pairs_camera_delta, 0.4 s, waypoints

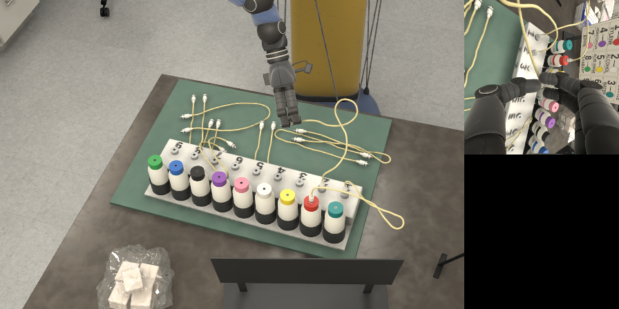R 168 -82 1760, 24 95 19, -18 24 -96, 0, tips 0 -13 159, 15 5 159, -15 13 161. Base. Camera 1548, -8 -64 -77

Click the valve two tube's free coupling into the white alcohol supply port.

position x=-29 y=+21 z=-25 rotation rx=-8.6 ry=+22.9 rz=+0.2 thumb thumb_x=+0 thumb_y=+14 thumb_z=-8 index index_x=+0 index_y=-9 index_z=-5 middle middle_x=+0 middle_y=-13 middle_z=-7 | base forward=+0 left=+0 turn_left=+0.0
